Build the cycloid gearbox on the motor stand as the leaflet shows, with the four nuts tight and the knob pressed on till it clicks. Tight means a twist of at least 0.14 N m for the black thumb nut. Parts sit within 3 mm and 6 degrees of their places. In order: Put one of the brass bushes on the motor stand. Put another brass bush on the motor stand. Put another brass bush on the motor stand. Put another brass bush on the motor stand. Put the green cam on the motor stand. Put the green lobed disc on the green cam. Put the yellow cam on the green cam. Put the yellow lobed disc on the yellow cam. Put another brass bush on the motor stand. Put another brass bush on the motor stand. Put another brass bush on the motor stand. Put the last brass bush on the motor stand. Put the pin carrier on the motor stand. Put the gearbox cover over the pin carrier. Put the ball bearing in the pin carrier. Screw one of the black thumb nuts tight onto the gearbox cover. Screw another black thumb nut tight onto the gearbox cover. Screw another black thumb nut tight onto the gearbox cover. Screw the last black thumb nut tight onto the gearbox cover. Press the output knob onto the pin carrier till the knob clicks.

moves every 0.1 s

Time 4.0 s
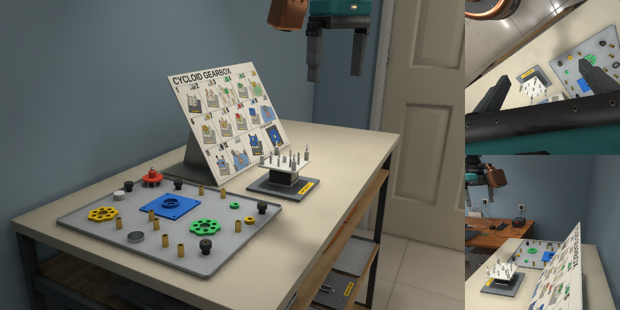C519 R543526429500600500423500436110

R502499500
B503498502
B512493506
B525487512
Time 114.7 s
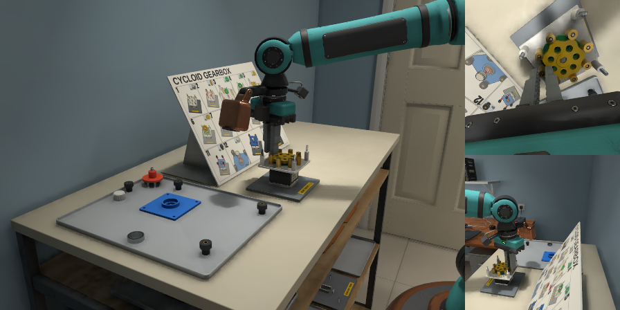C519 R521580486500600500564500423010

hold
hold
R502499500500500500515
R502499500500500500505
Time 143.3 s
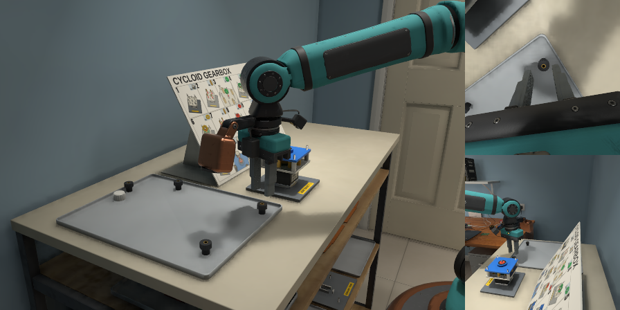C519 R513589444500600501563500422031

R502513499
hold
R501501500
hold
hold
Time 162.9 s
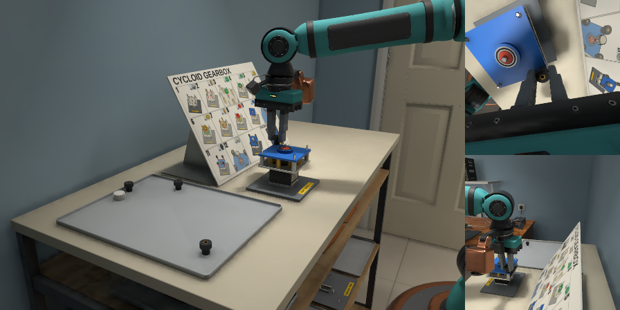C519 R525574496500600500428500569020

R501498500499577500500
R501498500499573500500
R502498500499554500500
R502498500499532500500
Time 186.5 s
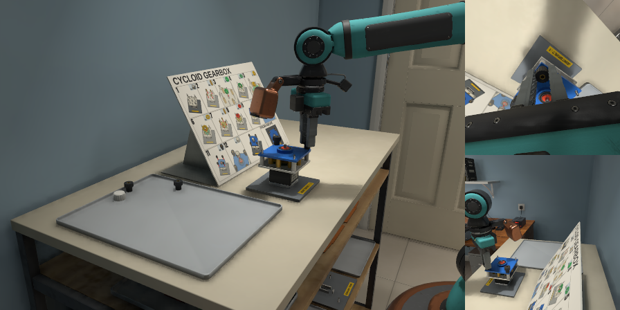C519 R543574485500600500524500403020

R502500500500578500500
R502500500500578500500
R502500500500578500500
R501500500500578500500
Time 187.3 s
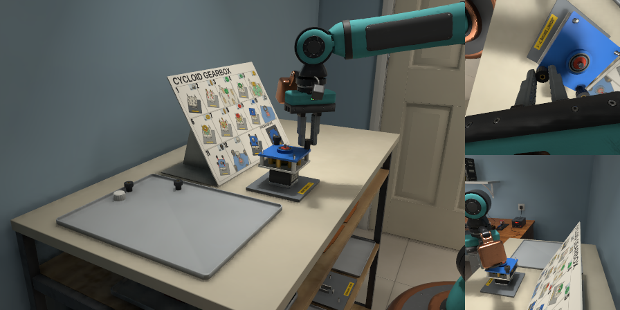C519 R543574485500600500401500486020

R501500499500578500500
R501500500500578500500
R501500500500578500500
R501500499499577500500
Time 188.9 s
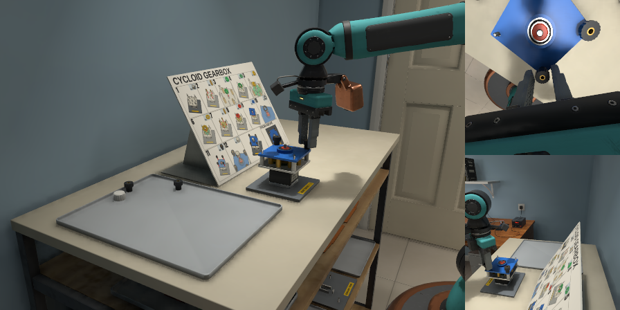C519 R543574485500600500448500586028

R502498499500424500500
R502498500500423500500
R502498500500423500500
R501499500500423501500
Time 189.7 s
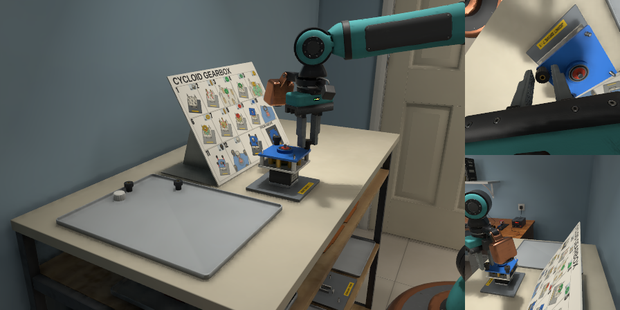C519 R543574485501600500420501441028

R501499500500423501500
R501499500500423500500
R501499500500423500500
R501499500500423500500
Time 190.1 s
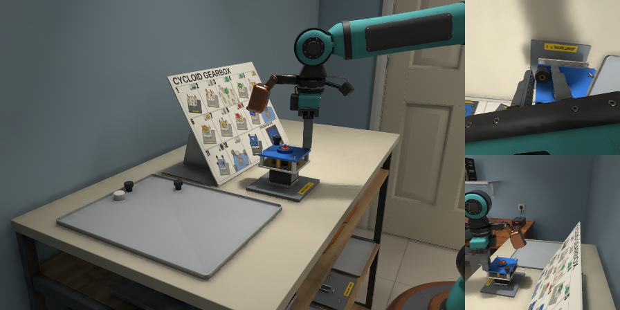C519 R543574485501600500490501400028

R501499500500423500500
R501499500500423500500
R501498500500423500500
R501498500500423500500
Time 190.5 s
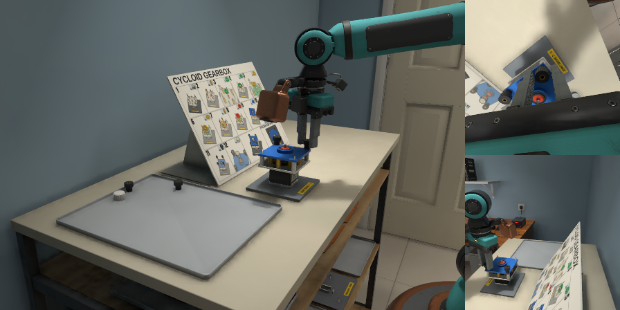C519 R543574485500600501567501426028

R501499500499423500500
R501499500499423500500
R501499500500423500500
R501499500500423500500
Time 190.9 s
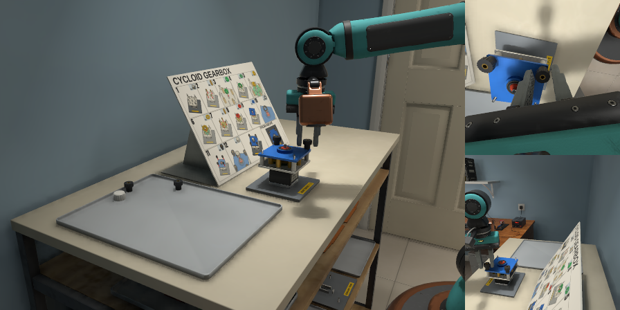C519 R543574485500600500599500489028

R501499500500423500500
R501499500500423500500
R501499500500423500500
R501499499501426500500
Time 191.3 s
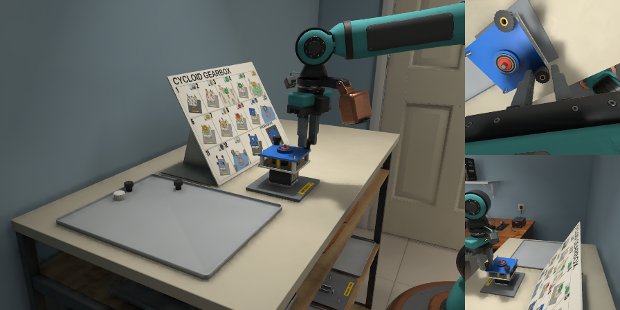C519 R543574485499600499567501574028

R501499499501446500500
R501499500501472500472
R501499500500510499500
R501499500500541500500
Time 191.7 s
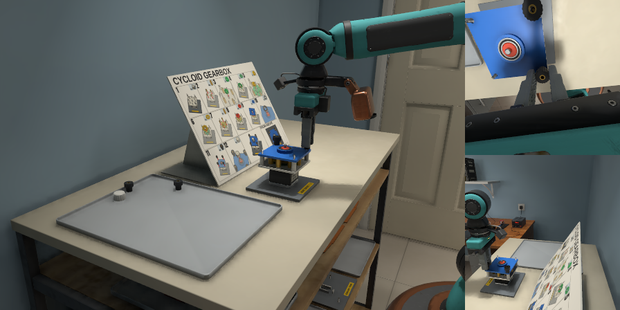C519 R543574485499600500541501591021

R501499500500563500500
R501499500500573500500
R501499500500576500500
R501499500500576500500
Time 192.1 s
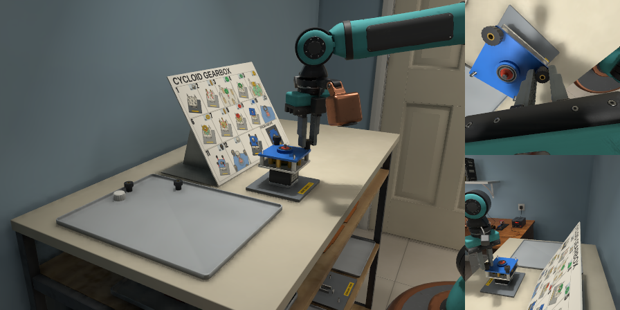C519 R543574485500600500595500532021

R501499500500577500500
R501499500500577500500
R501498500500577500500
R501498500500577500500
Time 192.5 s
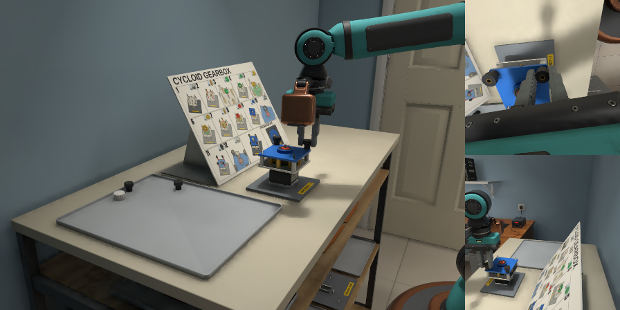C519 R543574485500600501588500452021

R501498500500577501500
R501498500500577501500
R501498500500577501500
R501498500500577501500
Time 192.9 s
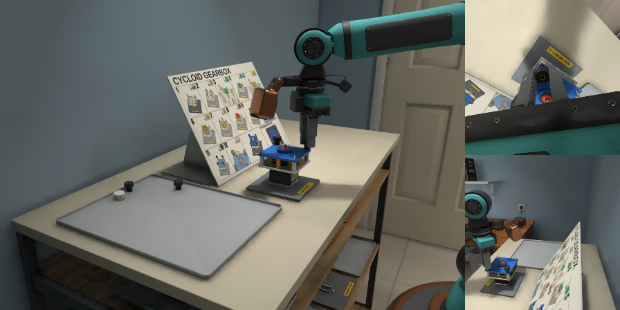C519 R543574485501600500523500403021

R501498500500577501500
R501498500500577500500
R501498500500577500500
R501498500500577500500
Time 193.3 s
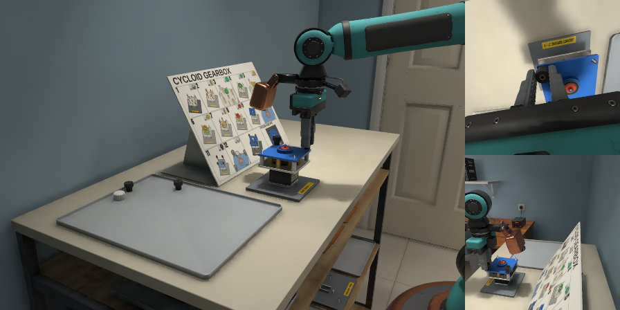C519 R543574485501600500443500418021

R501498500500577500500
R501498500500577500500
R501498500500577500500
R501498500500577500500
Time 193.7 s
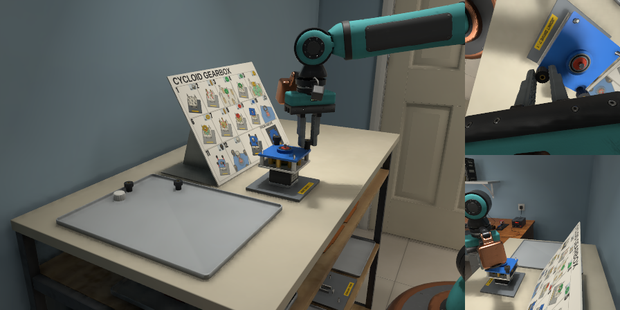C519 R543574485500600500401500487021

R501498500500577500500
R501498500500578500500
R501498500500578500500
R501498500500577500500
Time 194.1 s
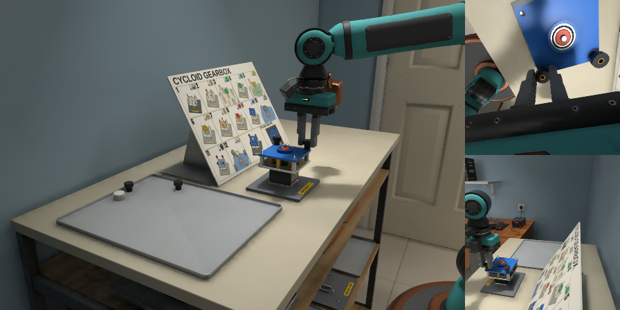C519 R543574485500600500424500565021

R501498500500577500500
R501498500500573500500
R501498500500554500500
hold
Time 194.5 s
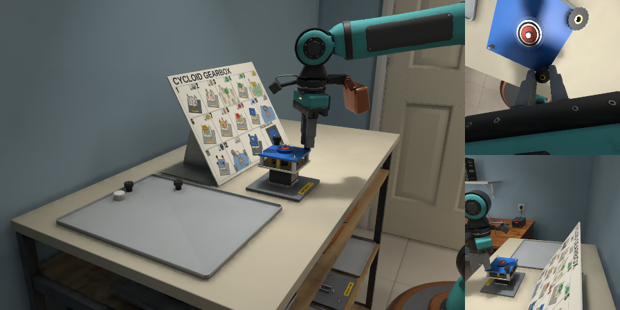C519 R543574485500600500485500599021

R501498500500514500500
R501498500500505500500
hold
hold
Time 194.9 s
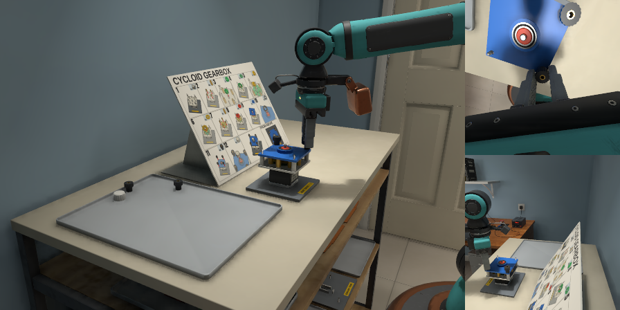C519 R543574485500600500493500600021

R501498500500477500515
R501498500500453500507
R501498500500434500500
R502499500500427500500
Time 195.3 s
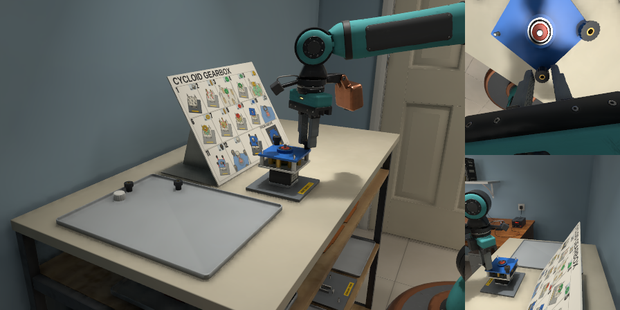C519 R543574485500600499448501586028

R502499499500424500500
R502499499500423500500
R501499500500423501500
R501499500500423501500
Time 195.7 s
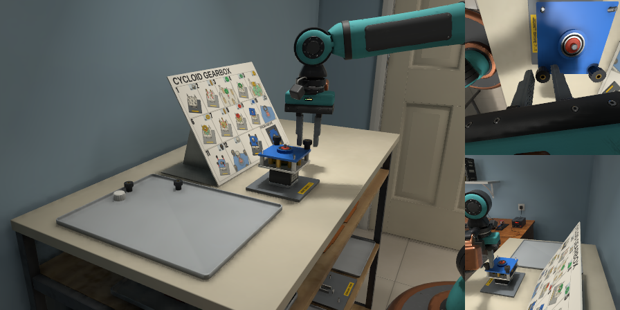C519 R543574485501600499402501520028

R501499500500423501500
R501499500501423501500
R501499500501423501500
R501499500500423501500
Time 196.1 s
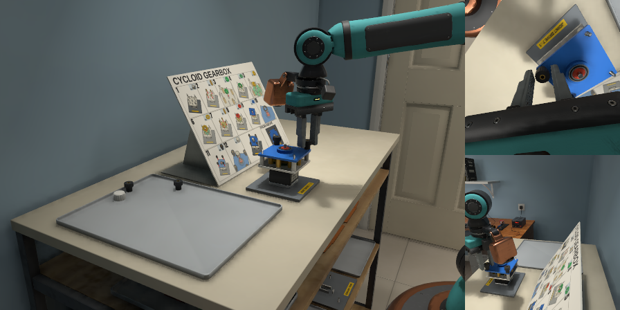C519 R543574485501600500420501440028

R501498500500423500500
R501499500500423500500
R501499500500423500500
R501499500500423500500
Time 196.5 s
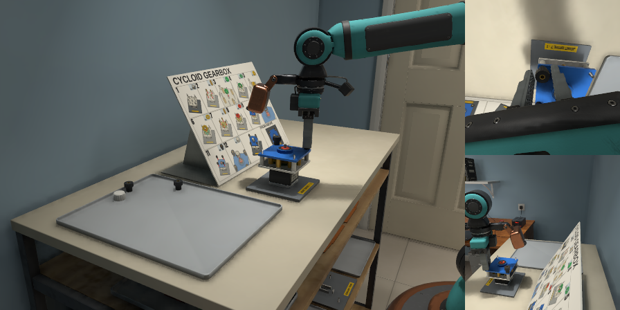C519 R543574485501600501490501400028

R501499500500423500500
R501499500500423500500
R501499500499423500500
R502498500499423500500
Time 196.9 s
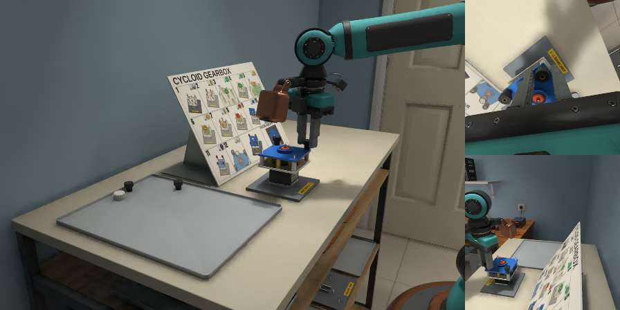C519 R543574485500600501567500426028

R501498500499423500500
R501499500500423500500
R501499500500423500500
R501499500500423500500
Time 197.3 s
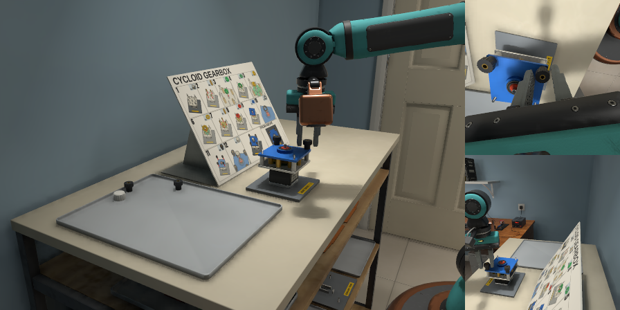C519 R543574485500600500600500500028

R501499500500423500500
R501499499500423500500
R501499499500423500500
R501499499501427500500
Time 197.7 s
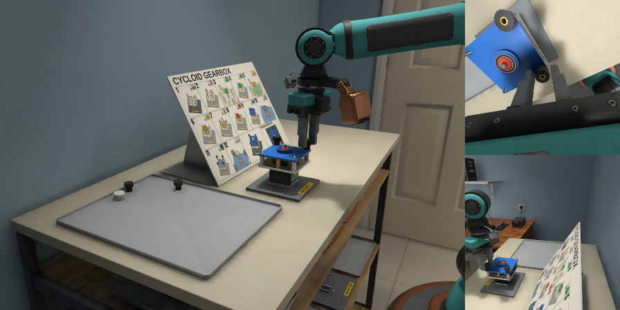C519 R543574485499600500567501574028

R501499500501446500500
R501499500501472500472
R501499500500510500500
R501499500500541500500
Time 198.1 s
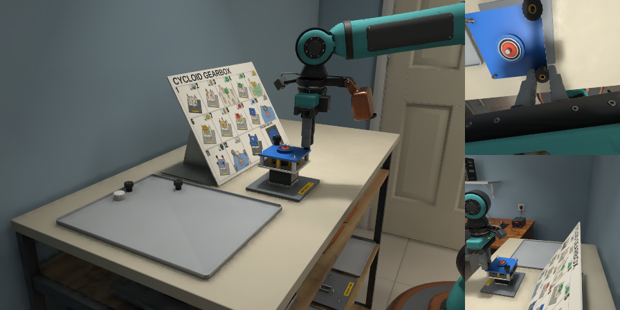C519 R543574485499600500546500589020

R501499500500563500500
R501499500500572500500
R501499500499576500500
R501499500499577500500
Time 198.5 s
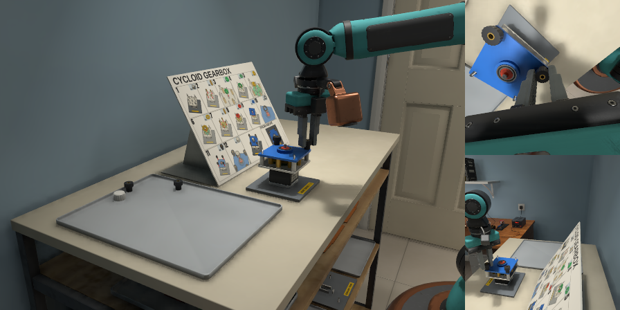C519 R543574485500600500595500532020

R501499500499577500500
R501499500500577500500
R501499500500577500500
R501499500500577500500
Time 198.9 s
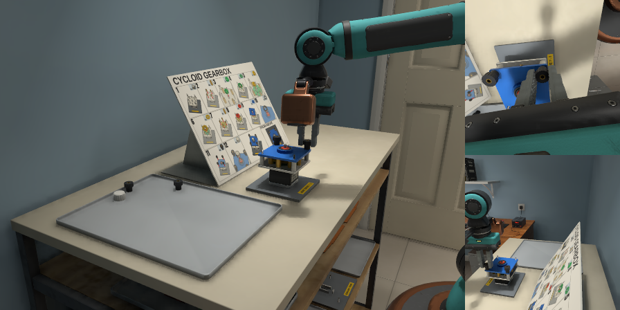C519 R543574485500600500587500452020

R501499500500577501500
R501499500500577501500
R501498500500577501500
R501498500500577500500
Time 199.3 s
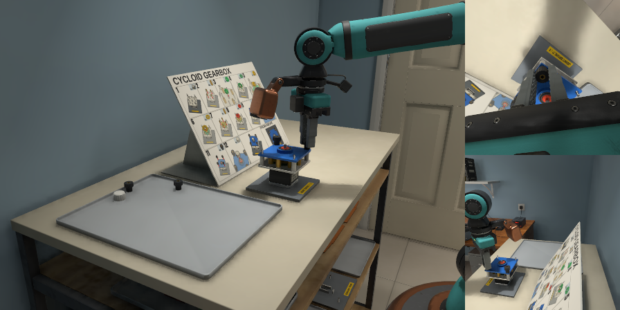C519 R543574485501600500533500406020

R501498500500577500500
R501498500500577500500
R501498500500577500500
R501498500501577500500
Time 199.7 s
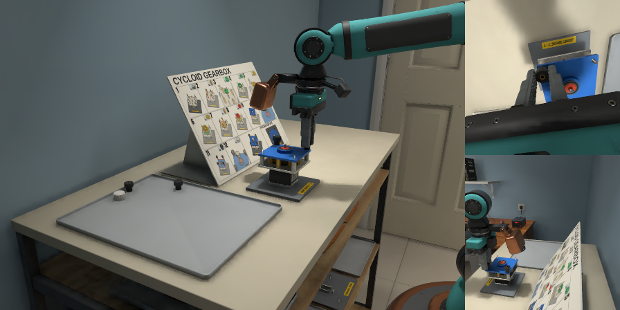C519 R543574485501600500443500418020

R501498500501577500500
R501498500501577500500
R501498500500577500500
R501498500500577500500
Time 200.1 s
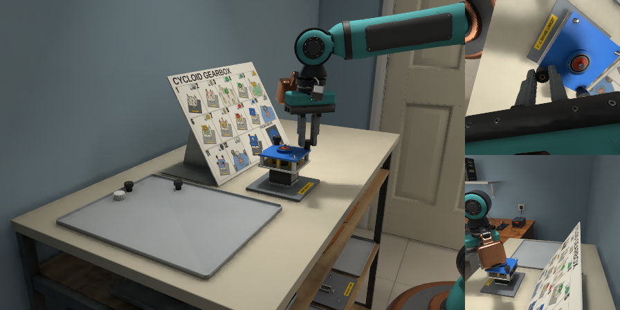C519 R543574485500600500403500477020

R501498500500577500500
R501498500500577500500
R501498500500577500500
R501498500500577500500
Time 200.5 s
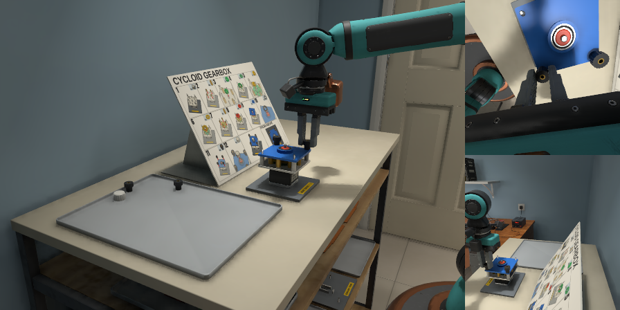C519 R543574485500600500424500565020

R501498500500577500500
R501498500500574500500
R501498500500554500500
R501498500500532500500
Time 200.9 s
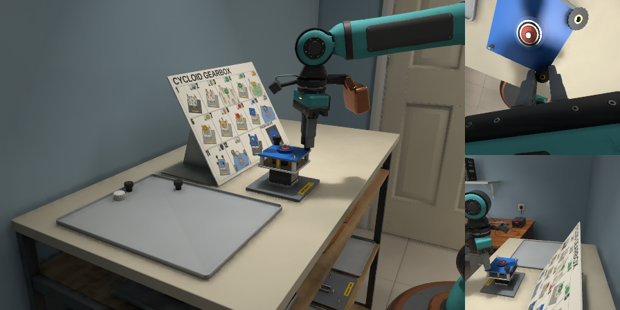C519 R543574485500600500485500599020

hold
hold
hold
hold
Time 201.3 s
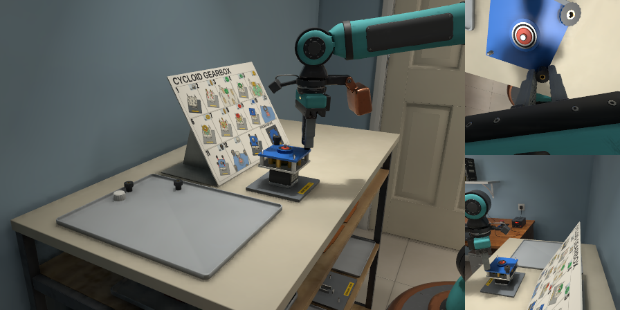C519 R543574485500600500493500600020

R501498500500477500515
R501498500500453500508
R501498500500434500500
R501499499500427500500
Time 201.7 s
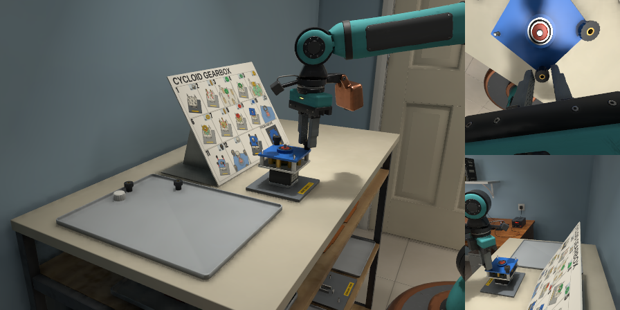C519 R543574485500600500448500586028

R502499499500424500500
R502499500500423500500
R502499500500423500500
R501499500500423501500
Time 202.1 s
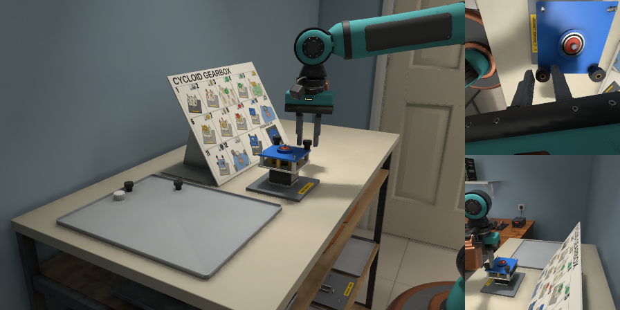C519 R543574485501600499402501520028

R501499500500423501500
R501499500500423501500
R501499500501423501500
R501499500501423501500
